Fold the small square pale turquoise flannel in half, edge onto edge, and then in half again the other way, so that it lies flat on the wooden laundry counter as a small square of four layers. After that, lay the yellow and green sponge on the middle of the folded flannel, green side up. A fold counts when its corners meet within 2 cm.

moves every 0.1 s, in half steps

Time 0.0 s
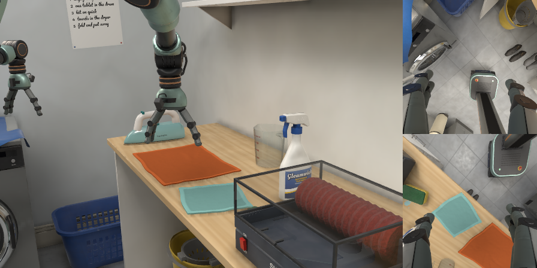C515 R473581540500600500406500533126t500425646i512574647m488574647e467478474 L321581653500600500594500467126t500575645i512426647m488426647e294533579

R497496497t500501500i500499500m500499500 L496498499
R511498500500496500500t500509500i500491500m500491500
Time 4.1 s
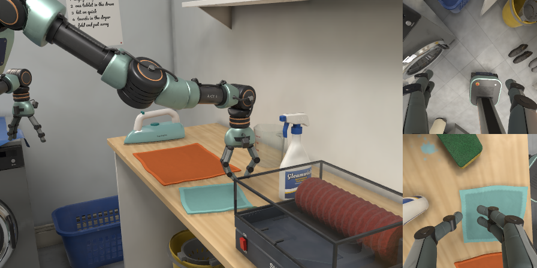C515 R520614551500600500402500480025t500478645i512521646m488521646e458536505 L321609653500600500594500467126t500575645i512426647m488426647e294558578

R497538497e499542502 L498540499e501540503
R497532497e502540501 L496532499e501540503
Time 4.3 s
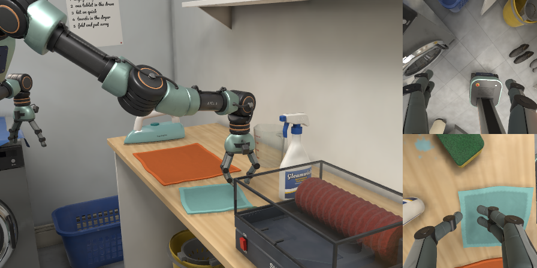C515 R520618551500600500402500480025t500478645i512521646m488521646e458540505 L321613653500600500594500467126t500575645i512426647m488426647e294563578

R498520499e503532497 L496520499e501534503
L498508499
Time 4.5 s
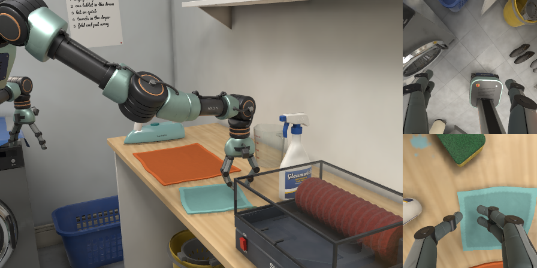C515 R520620551500600500402500480025t500478645i512521646m488521646e458544504 L320615653500600500594500467126t500575645i512426647m488426647e294567579

L498500499
hold
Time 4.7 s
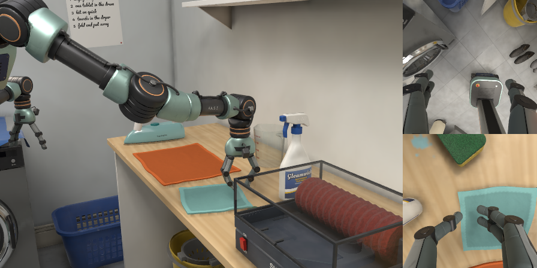C515 R520620551500600500402500480025t500478645i512521646m488521646e458544504 L321615653500600500594500467126t500575645i512426647m488426647e294567579

hold
R496498499
R498504495
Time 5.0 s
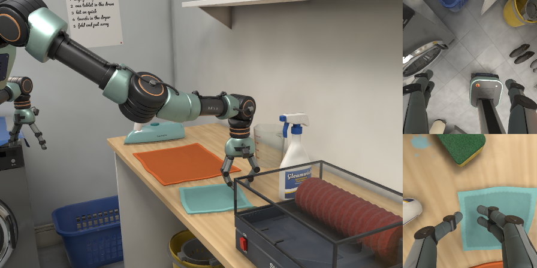C515 R520620551500600500402500480025t500478645i512521646m488521646e458544504 L320615653500600500594500467126t500575645i512426647m488426647e294567579

R502526488499500502500
R507546481499500504500
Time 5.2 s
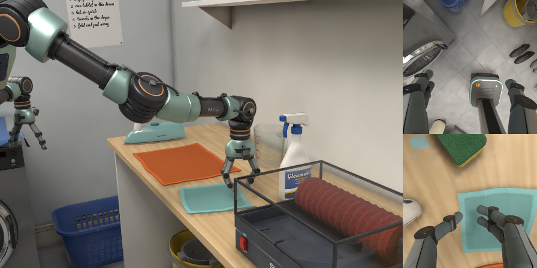C515 R521622550499600500402499480025t500478645i512521646m488521646e458544505 L320615653500600500594500467126t500575645i512426647m488426647e294567579

R505552485
R501542492
